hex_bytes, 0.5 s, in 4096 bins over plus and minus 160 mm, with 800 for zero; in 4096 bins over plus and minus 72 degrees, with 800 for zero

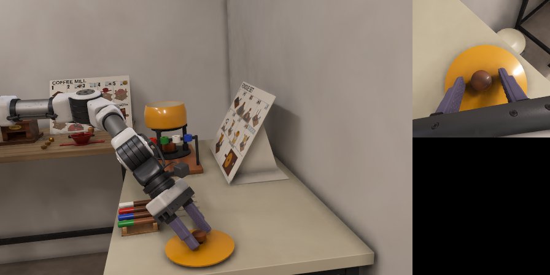R -39 411 745, 58 78 -24, -38 0 -93, 58. Base. Camera 445, -1 25 97, 100 6 0

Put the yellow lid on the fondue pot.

7FF8038077F77FF80CCE1800800800
